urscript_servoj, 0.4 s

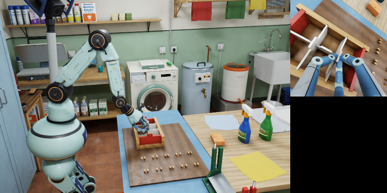R joints 18 32 137 -22 -32 99, 453 -107 91, 60 -1 -80, -6 -100 -3, 1, tips 0 -10 147, 5 5 146, -6 5 145. Torso joints 307. Base. Camera 151 -1335 787, 22 91 -36, 97 -25 -3
servoj([0.3134, 0.5549, 2.3856, -0.3808, -0.5550, 1.7346])
rq_move(254)
set_thumb([0.000, -0.010, 0.147])
set_index([0.005, 0.005, 0.146])
set_middle([-0.006, 0.005, 0.145])
set_torso([0.307])
set_base([0.000, 0.000, 0.0000])

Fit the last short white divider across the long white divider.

servoj([0.3162, 0.5478, 2.3891, -0.3861, -0.5522, 1.7376])
rq_move(250)
set_thumb([0.000, -0.013, 0.147])
set_index([0.007, 0.006, 0.146])
set_middle([-0.008, 0.006, 0.146])
